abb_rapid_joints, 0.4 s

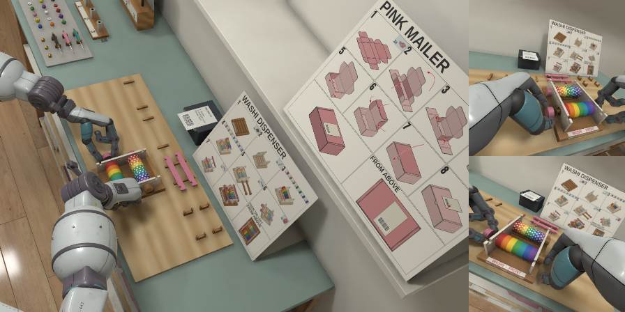R joints 90 45 -93 116 30 -64 88, 663 -57 52, 0 17 -99, 100 1 0, 8, tips 21 38 153, 24 78 155, 8 54 93. L joints 50 54 -49 109 53 -31 61, 681 135 50, 2 -71 -71, -100 -2 0, 11, tips 22 -36 153, 23 -80 155, 9 -55 79. Torso joints 476. Base. Camera 403 -839 1388, 39 48 -79, 88 -45 16
T_ROB_R: MoveAbsJ [90.3,44.9,-93.0,116.2,29.9,-64.2,87.8], vmax, fine, tool0;
T_ROB_R: g_MoveTo 8.0;
T_ROB_R: Set_thumb [21.4,37.8,153.5];
T_ROB_R: Set_index [23.5,78.1,154.6];
T_ROB_R: Set_middle [8.5,54.3,92.8];
T_ROB_L: MoveAbsJ [50.5,53.8,-49.0,108.8,52.7,-31.1,61.5], vmax, fine, tool0;
T_ROB_L: g_MoveTo 11.0;
T_ROB_L: Set_thumb [22.2,-36.1,153.0];
T_ROB_L: Set_index [23.1,-79.6,155.1];
T_ROB_L: Set_middle [8.6,-55.4,78.7];
Set_torso [475.8];
Set_base [0.0,0.0,0.0];

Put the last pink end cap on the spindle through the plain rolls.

T_ROB_R: MoveAbsJ [90.2,44.3,-92.8,116.1,29.8,-64.6,88.0], vmax, fine, tool0;
T_ROB_R: Set_thumb [21.6,38.0,153.5];
T_ROB_R: Set_index [23.5,78.4,154.6];
T_ROB_R: Set_middle [8.4,53.5,93.1];
T_ROB_L: MoveAbsJ [50.1,52.1,-48.4,109.2,50.1,-32.6,63.3], vmax, fine, tool0;
T_ROB_L: g_MoveTo 0.0;
T_ROB_L: Set_thumb [23.6,-44.4,150.9];
T_ROB_L: Set_index [24.1,-72.3,153.3];
T_ROB_L: Set_middle [8.6,-54.7,79.2];
Set_base [0.1,0.1,0.0];
